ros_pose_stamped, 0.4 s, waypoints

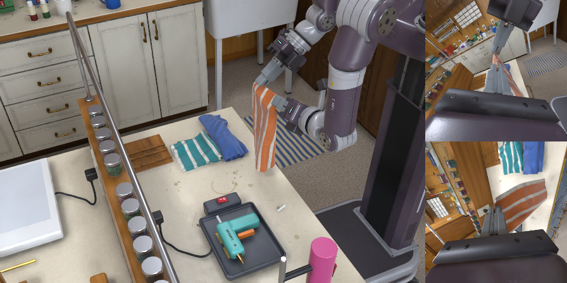R 405 -35 1085, 74 1 -67, -67 -1 -74, 3. L 405 64 1082, 12 -97 -20, -79 3 -61, 3. Base. Camera 888 925 1780, -25 -72 -64, -93 36 -4
right_pose: {position: {x: 0.4048, y: -0.0351, z: 1.0846}, orientation: {x: -0.650, y: 0.643, z: -0.286, w: 0.287}}
right_gripper: {position: 0.0027}
left_pose: {position: {x: 0.4050, y: 0.0637, z: 1.0816}, orientation: {x: 0.380, y: -0.676, z: 0.584, w: 0.240}}
left_gripper: {position: 0.0027}
base: {forward: 0.0000, left: 0.0000, turn_left: 0.000}

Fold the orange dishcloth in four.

right_pose: {position: {x: 0.4053, y: -0.0346, z: 1.0478}, orientation: {x: -0.650, y: 0.643, z: -0.286, w: 0.288}}
right_gripper: {position: 0.0000}
left_pose: {position: {x: 0.4054, y: 0.0639, z: 1.0447}, orientation: {x: 0.379, y: -0.676, z: 0.585, w: 0.239}}
left_gripper: {position: 0.0043}
base: {forward: 0.0001, left: 0.0000, turn_left: 0.000}
